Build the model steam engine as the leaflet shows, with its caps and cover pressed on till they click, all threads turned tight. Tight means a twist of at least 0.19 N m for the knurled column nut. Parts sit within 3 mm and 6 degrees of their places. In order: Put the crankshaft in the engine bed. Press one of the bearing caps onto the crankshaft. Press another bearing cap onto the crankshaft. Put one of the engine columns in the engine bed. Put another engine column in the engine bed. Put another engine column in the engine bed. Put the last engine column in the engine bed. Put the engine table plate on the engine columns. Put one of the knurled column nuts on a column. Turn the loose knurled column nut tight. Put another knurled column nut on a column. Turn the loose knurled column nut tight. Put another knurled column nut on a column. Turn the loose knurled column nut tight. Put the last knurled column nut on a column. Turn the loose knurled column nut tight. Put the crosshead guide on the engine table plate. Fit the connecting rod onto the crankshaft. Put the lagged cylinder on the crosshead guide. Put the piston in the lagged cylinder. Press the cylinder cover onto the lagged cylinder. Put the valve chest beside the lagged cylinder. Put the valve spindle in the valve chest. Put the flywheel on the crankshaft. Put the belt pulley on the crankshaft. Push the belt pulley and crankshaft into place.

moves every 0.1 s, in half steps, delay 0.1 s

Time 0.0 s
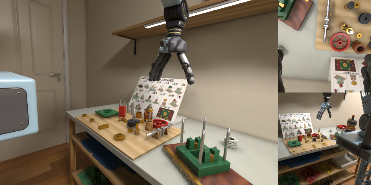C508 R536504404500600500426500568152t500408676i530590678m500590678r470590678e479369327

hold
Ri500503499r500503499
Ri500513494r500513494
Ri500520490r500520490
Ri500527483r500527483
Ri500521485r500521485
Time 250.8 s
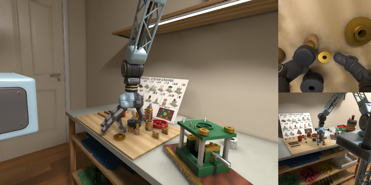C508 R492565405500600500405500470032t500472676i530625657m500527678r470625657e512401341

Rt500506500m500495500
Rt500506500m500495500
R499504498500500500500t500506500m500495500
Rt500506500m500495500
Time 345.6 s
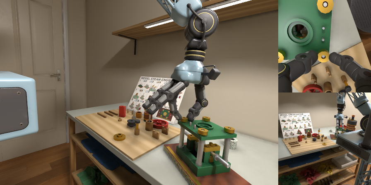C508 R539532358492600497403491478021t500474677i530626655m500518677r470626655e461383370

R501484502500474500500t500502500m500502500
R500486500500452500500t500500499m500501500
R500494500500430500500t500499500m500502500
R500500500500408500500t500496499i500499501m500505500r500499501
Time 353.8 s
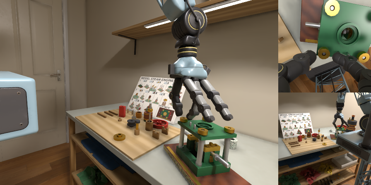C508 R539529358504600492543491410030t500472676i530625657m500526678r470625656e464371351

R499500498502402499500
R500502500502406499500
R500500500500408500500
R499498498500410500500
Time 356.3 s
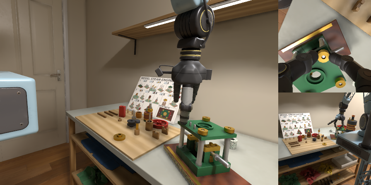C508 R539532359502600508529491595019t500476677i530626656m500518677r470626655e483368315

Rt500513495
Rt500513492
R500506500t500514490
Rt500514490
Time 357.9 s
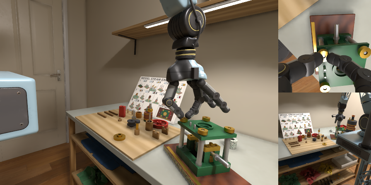C508 R539531359509600501599491507005t500485669i530626656m500513674r470626655e472367333

R497506499500596500500
R496506501500598500500
R496506501498600501500
R496504501498604501500
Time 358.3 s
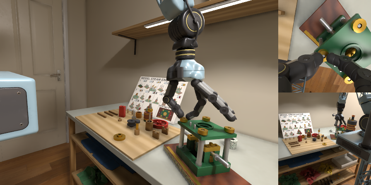C508 R539531358508600495580491440005t500485669i530626656m500513674r470626655e467369345

R496504501498606501500
R498504501500606500500t500489509e490526550
R498504501500606500500
R498504501501606502500t500488509
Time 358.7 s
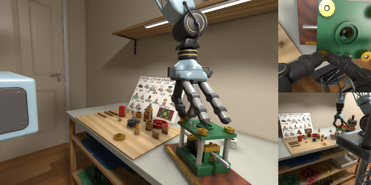C508 R539531358502600491515491402005t500485670i530626656m500513675r470626655e463374356

R499510504499606503500t500483509
R501512504498596501500t500477509
R501512504498578501500t500471508
R501512502498548501500t500474503
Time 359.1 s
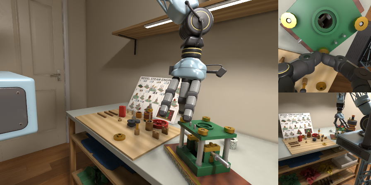C508 R539530358496600493444492418001t500478678i530626656m500501669r470626655e461379365

R501506497t500496498
R501506497498504501500t500511495
Rt500521493
Rt500529490
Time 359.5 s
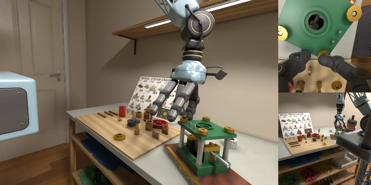C508 R539532358494600494427492432013t500462679i530626656m500498668r470626655e461381368

Rt500517496i500499501m500519509r500499501
Rt500505498m500528510
R499500490t500501499m500533511
R497498497500492500500t500495500m500533509r500499501
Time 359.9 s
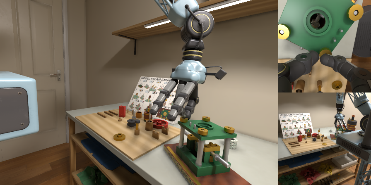C508 R539531359494600494428492431004t500478675i530625656m500505671r470626656e461381368

R497490499500480500500t500496501m500531509
R497490497500458500500m500528507
R500494500500438500500m500499500
R500498500500418500500t500499500m500488498
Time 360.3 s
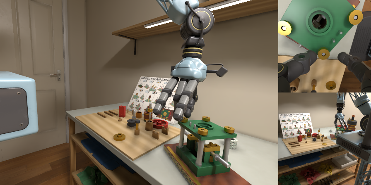C508 R539530358495600493440492421043t500473676i530625657m500539681r470625657e460379366

R500498500500402500500m500487498
R498498501500396500500
R498498501500394500500m500497499
R500500500500394500500
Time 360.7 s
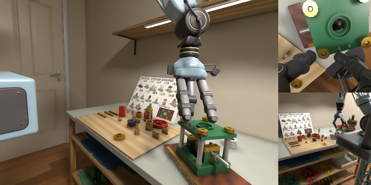C508 R539529358500600491504491400033t500472676i530625657m500528679r470625657e462374357

R499500498500396500500
R499500498500400500500
R500498500500404500500
R499500498500406500500
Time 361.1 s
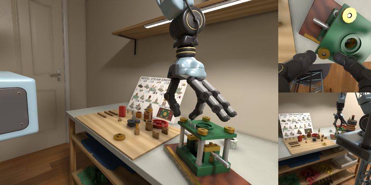C508 R539529358506600494573491432032t500472676i530625657m500527678r470625657e465369346

R500500500502408499500
R500500500502410499500
R499500498500412500500
R499500498501412502500
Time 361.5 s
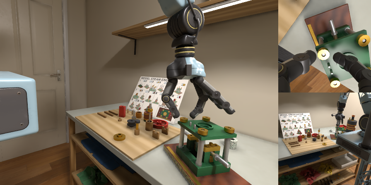C508 R539529359509600499599491495032t500472676i530625657m500527678r470625657e469366335

R500500500501412502500
R501500497500412500500
R499500498500410500500
R500498500501410502500
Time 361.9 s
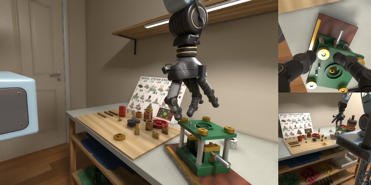C508 R539530358508600504582491557032t500472676i530625657m500527678r470625657e474366325

R502498499501412502500
R502500499503412501500
R500502500503408501500
R501502497500406500500
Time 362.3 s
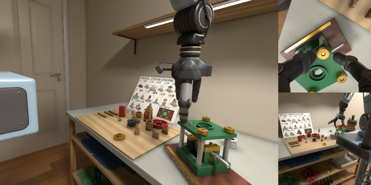C508 R539529359503600508528491595032t500472676i530625657m500527678r470625657e480366315

R502500499500406500500
R501500502500402500500
R500500500500398500500
R502500499500396500500
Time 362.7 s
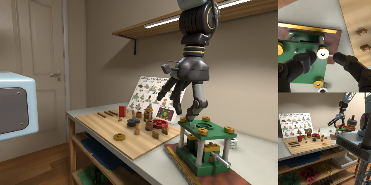C508 R539529359497600508458492591031t500472676i530625657m500527678r470625657e487369307

R503500501501394502500
R500502500501394502500
R501500502500394500500
R498500501500392500500
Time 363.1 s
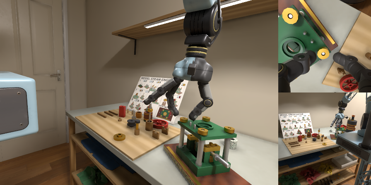C508 R539530359492600503406491534031t500472676i530625657m500527678r470625657e494373299

R498500501500394500500
R500502500500408500500
R500504500501430497500
R498516501505464490500
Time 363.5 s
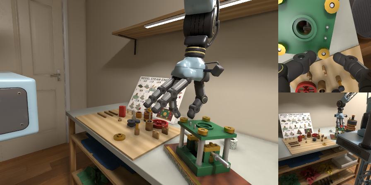C508 R539530358492600497409491460031t500472676i530625657m500527678r470625657e500377294

R497522499507490485500
R496514499507500489500
R498504501
hold
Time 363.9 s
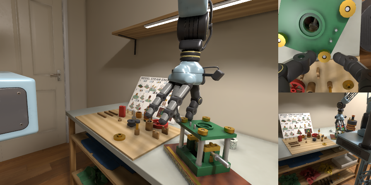C508 R538533359500600500417500445031t500472676i530625657m500526678r470625657e499376294

hold
Rt500502500m500498500
Rt500504500m500495500
hold
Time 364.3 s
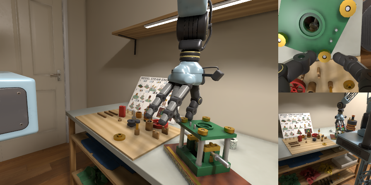C508 R539533359500600500417500445030t500473676i530625657m500526678r470625657e499376293

Rt500504500m500495500
Rt500504500m500495500
Rt500501500m500498499
Rt500515494i500496504m500476489r500496504
Rt500529486i500493506m500457475r500493506
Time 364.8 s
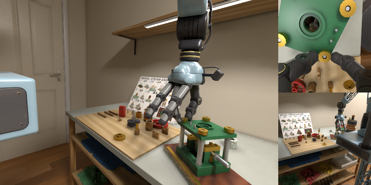C508 R539533359500600500417501445022t500476676i530625657m500521678r470625657e498376293

Rt500536480i500493506m500448465r500493506
Rt500535481i500492506m500450467r500492506
Ri500492506m500450467r500492506
Ri500492506r500492506
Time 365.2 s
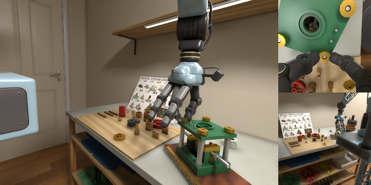C508 R539533359500600500416500445017t500479674i530616664m500519677r470616664e499376294

Ri500492505r500492505
Ri500492505r500492505
Ri500492505r500493504
R499500498500508500500i500492504r500493504
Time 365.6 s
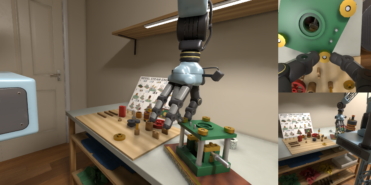C508 R539533359500600500416500445017t500479674i530606671m500519677r470606671e499376294

R500500500500530500500
R498500501500552500500i500496502r500495502
R498500501500570500500t500534482i500495502
R498500501500580500500r500496501
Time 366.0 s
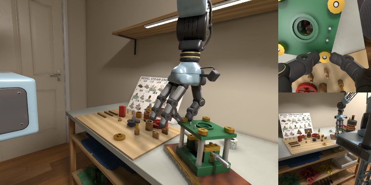C508 R539533359500600500405500469017t500479674i530599675m500518677r470599675e497375296

R498500501500584500500r500496502
R498500501500586500500
R498500501500586500500
R498500501500574500500
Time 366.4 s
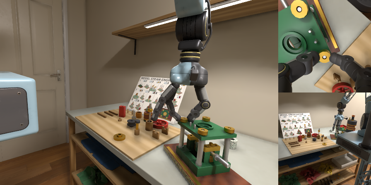C508 R539533359500600501405500531017t500479674i530595676m500518677r470595676e493372304

R498500501498544501500
hold
hold
R497500499500514500500
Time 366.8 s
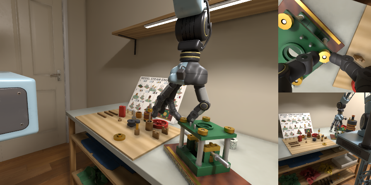C508 R539533359500600500417500556016t500479674i530595676m500518677r470594677e491371308

R497500499500528500500
R498500501500522500500
hold
hold
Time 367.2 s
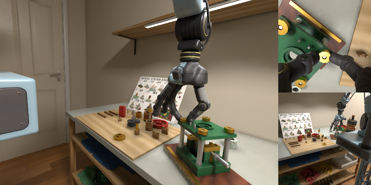C508 R539533359500600500425500566016t500479674i530595676m500518677r470594677e490371310

R498496501t500527488m500460478
R498490501503500501500t500509497m500485495
R499484498507490508500t500499500m500499500
R499478498511476513500m500500499
R502486499508458512500t500499500m500502500
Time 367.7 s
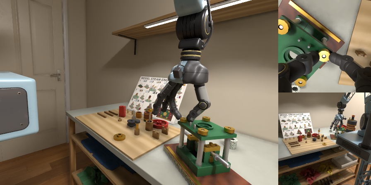C508 R539531359498600502423497564016t500478674i530595676m500517677r470594677e490371307

R503496501502442506500t500495501i500510495m500507501r500510495
R501500502501422502500t500495501i500519489m500507501r500517491
R500500500500408500500i500520488m500506501r500520487
R501500497500404500500t500497501i500518488m500504501r500516489
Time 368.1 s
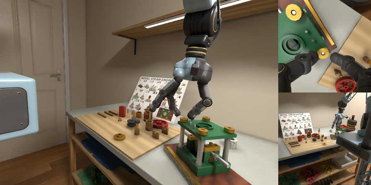C508 R539530359491600502404491527024t500475675i530604672m500522677r470603673e495373299

R499500503500406500500i500511492r500514490
R499500503500416500500i500508494
R500502500501434497500r500505495
R499514498506464492500t500499500r500502498
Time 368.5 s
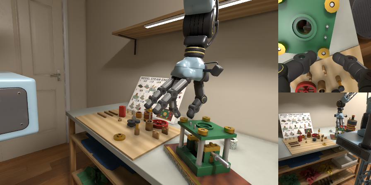C508 R539530359492600497409491460029t500473676i530622660m500525678r470622659e500377294

R497524499508488487500i500501499
R496518499507500489500
R498504501
hold
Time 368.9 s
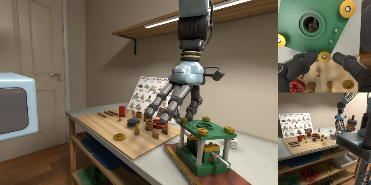C508 R539533359499600500417500445030t500472675i530624657m500526678r470624657e499376293

R500502500500500500500
hold
Rt500500501m500498500
Rt500504500m500495500
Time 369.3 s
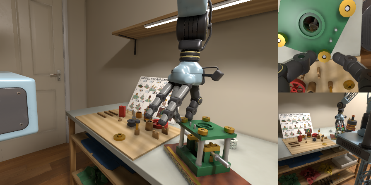C508 R539533359500600500416500445030t500472675i530624657m500526678r470624657e499376293

hold
Rt500505500m500495500
Rt500504500m500499500
Rt500499500
Rt500513495i500497503m500478491r500497503
Rt500526488i500493506m500458478r500493506
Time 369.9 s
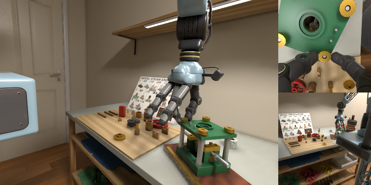C508 R539533359500600500416501445023t500476676i530624657m500522678r470624657e498376293

Rt500536481i500493506m500447465r500493506
Ri500492506r500492506
Rt500536481i500492506r500492506
Ri500492506r500492506
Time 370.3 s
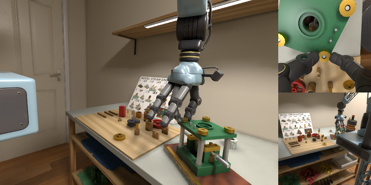C508 R538533359500600500417500445018t500478674i530617663m500519677r470617663e499376294

Rt500535482i500492505r500492505
Ri500492505r500492505
Ri500494504r500492505
R502500499500508500500i500493504r500492504
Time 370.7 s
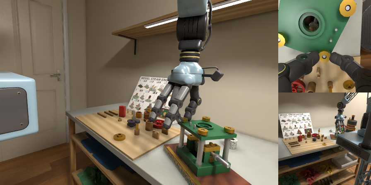C508 R538533359500600500417500445017t500478674i530607670m500519677r470607670e499376293

R500500500500540500500
R500500500500568500500i500498501r500496502
R501500497500554500500i500498501r500495502
hold
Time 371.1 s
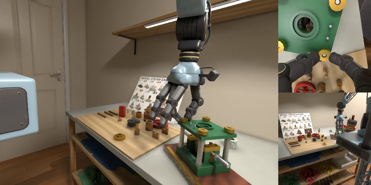C508 R538533360500600501405500468015t500479674i530601674m500517677r470599674e497375297

hold
hold
R502502489498538501500
R502502489498566501500
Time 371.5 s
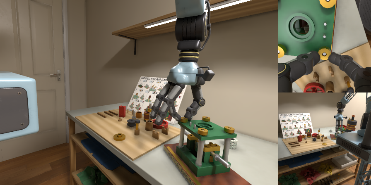C508 R538533360500600501403500476014t500479674i530599675m500517677r470595676e496374298

R500500489498552501500
hold
hold
hold
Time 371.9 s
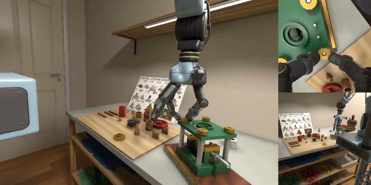C508 R539533360500600501400500507014t500479674i530599675m500517677r470595676e494373302

Rt500518493m500472487
Rt500501500m500499500
Rt500499500m500500501
Rm500500499
Rt500501499m500499499
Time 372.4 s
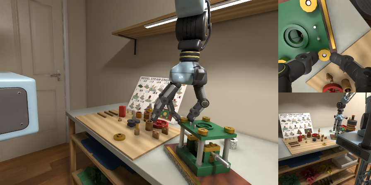C508 R539533359500600500400500507020t500476675i530599675m500520678r470595676e494373302

R499502498500502500500t500501499m500499499
Rt500497499i500502499m500503499r500502499
Rt500494500i500513492m500507499r500515492
Rt500492501i500519488m500508500r500517491
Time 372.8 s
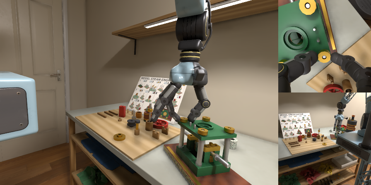C508 R539533359500600500400500508024t500475674i530601674m500522677r470596676e494373302

Rt500492502i500518487m500505501r500516490
R500496500t500493502i500511491r500515489
R500490500t500494502i500505496m500500501r500513490
R500490500t500498500
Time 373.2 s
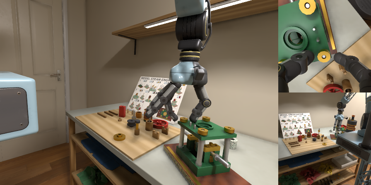C508 R539533359500600500400500508038t500467676i530617664m500528678r470617663e494373302

R500494500t500503500r500505496
Rt500504500i500505496
Rt500504500i500504496
hold
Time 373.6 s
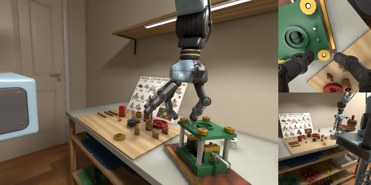C508 R539531359500600500400500508036t500468676i530622659m500528678r470624657e493372301

R500492500t500497500m500504500
R500476500t500493500m500508500
R497464510503502501500t500491500m500509500
R493462528505508502500
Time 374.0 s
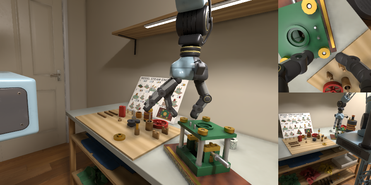C508 R539528359500600501400500508044t500466676i530624657m500533678r470624657e491371301

R488470555508516504500
R480476586510526503500
R472484607510534503500
R468490620509540501500
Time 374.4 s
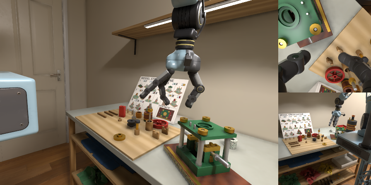C508 R535522373498600506403497523053t500461676i530624657m500537678r470624657e488369303

R468498618507542502500
R468504613506542500500
R467506605506540500500
R468508601506540500500
